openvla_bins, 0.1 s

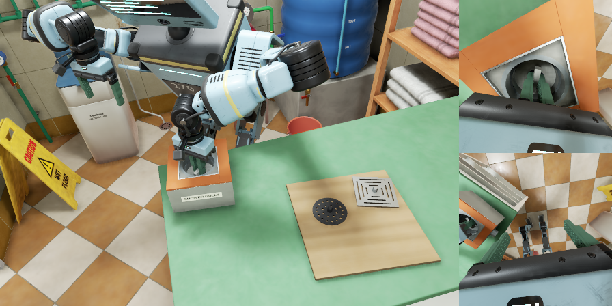R -366 -164 992, 10 73 68, -89 -24 39, 110. L -89 48 1001, 10 73 68, -85 -29 44, 10. Base. Camera 784, -10 -73 -68

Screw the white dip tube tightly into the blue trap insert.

128 128 128 128 128 128 255 128 128 128 131 157 154 0 128 128 128
